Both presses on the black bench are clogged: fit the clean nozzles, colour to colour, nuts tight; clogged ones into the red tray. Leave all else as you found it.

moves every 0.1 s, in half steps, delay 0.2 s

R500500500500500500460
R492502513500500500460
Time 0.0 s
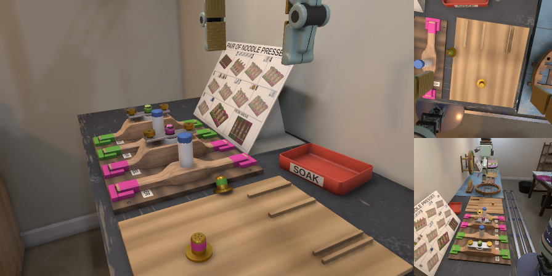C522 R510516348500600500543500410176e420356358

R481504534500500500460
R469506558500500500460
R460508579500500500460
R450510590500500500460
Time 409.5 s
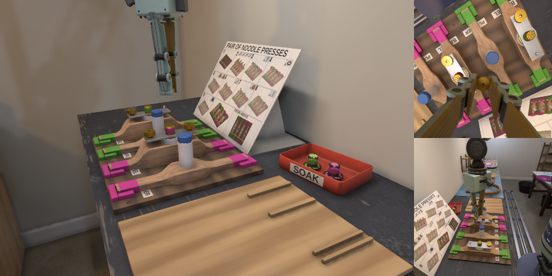C522 R469543442501600498511502599025e414359412

R473526599504438503500
R474534595504446501500
R477542588506458501500
R483546560506476501500
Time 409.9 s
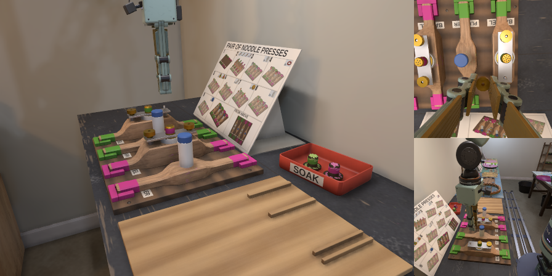C522 R464549464500600498466502594025e414365426

R492546529504490501500
R497530510
R500510502504498501500
hold
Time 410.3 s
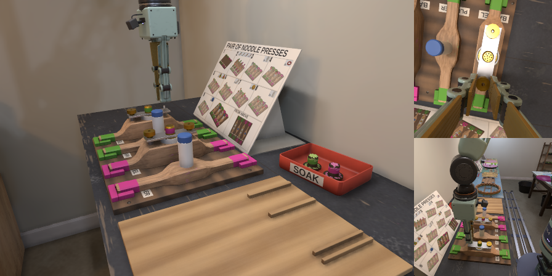C522 R462558473500600499455501589025e417371435

hold
R500508502
R500514502
R500516500
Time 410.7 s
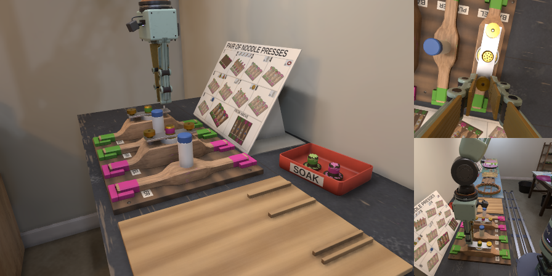C522 R461558473500600500454500589025e417371434

R498514500
R500512500
R500512500
R500508500
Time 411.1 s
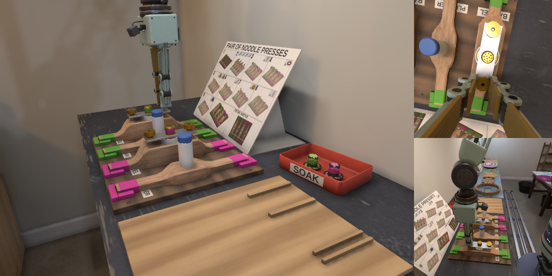C522 R461561473500600500454500589025e419373436

hold
hold
R500504500500528500500
R500504500500556500500
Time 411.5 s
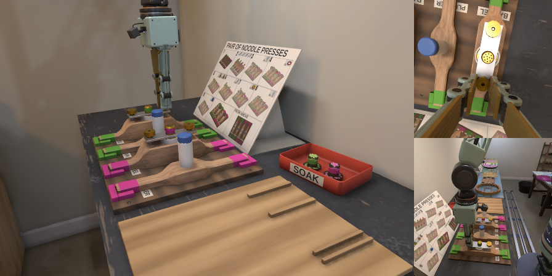C522 R461562473500600500454500589025e420373436

R500504500500568498500
R500504502500574500500
R500504502500578500500
R500504500500578500500
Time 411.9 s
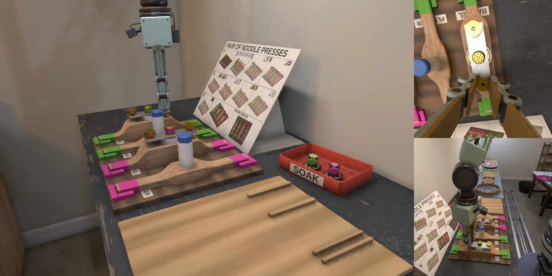C522 R461562473500600500502500600025e420373436

R500504500500578500500
R500504500500578500500
R500504500500580500500
R500504500502582500500
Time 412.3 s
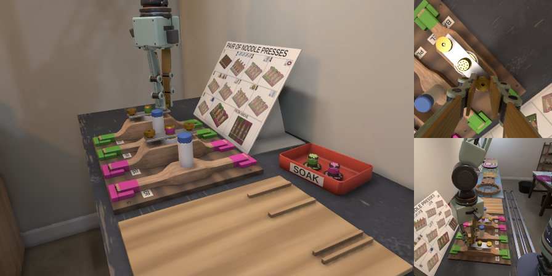C522 R461562473500600500558500582025e419373436

R500504500500580500500
R500504500500578500500
R500504500500578500500
R500504500500578500500
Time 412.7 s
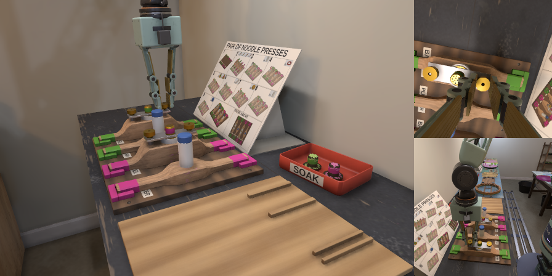C522 R461562473500600500594500533025e419373436

R500504500500578500500
R500504500502578500500
R500504500500580500500
R500504500500580500500
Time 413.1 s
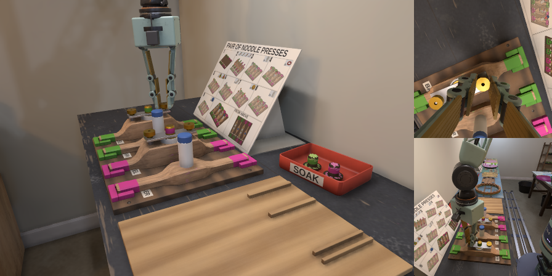C522 R461562473500600500597500474025e420373436

R500504500500580500500
R500504500502580500500
R500504500500578500500
R500504500500578500500
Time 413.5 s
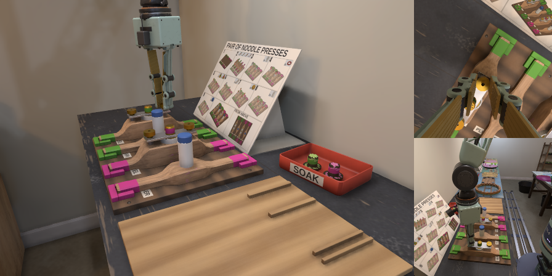C522 R461562473500600500564500423025e419373436

R500504500500578500500
R500504500502578500500
R500504500500578500500
R500504500500580500500
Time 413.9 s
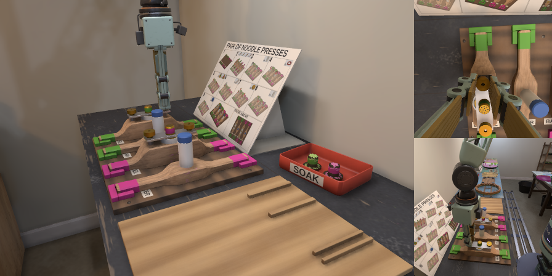C522 R461562473500600500509500400025e419373436

R500504500502580500500
R500504500502580500500
R500504502500578500500
R500504502500578500500
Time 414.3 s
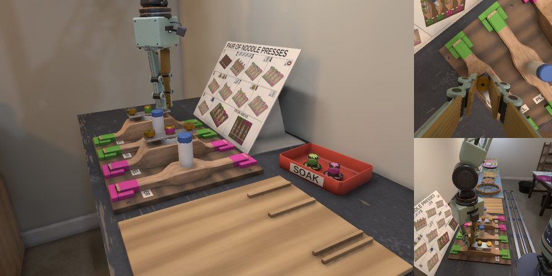C522 R461562473500600500450500413025e420373436

R500504500502578500500
R500504500502578500500
R500502500500578500500
R500502500500578500500
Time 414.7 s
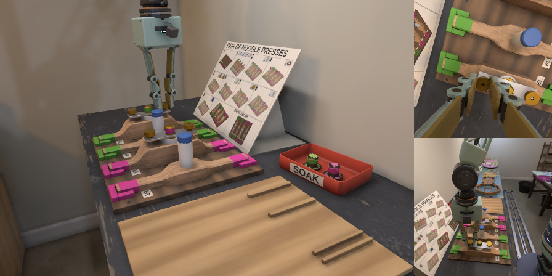C522 R461562473500600500410500457025e420373436

R500502500502580500500
R500502500500574500500
R500502502500564500510
R500502500500542500500
